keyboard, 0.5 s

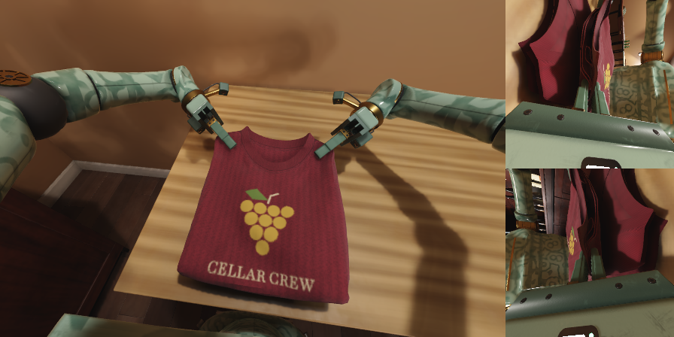R 158 338 302, -79 37 -48, 7 85 52, 8. L -53 337 330, 65 36 -67, -6 -85 -53, 8. Base. Head 6 53. Camera 434, 0 80 60, 100 0 0

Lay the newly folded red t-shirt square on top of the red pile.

R> d1 f6 w1 k2 L> f6 w2 k2 x1
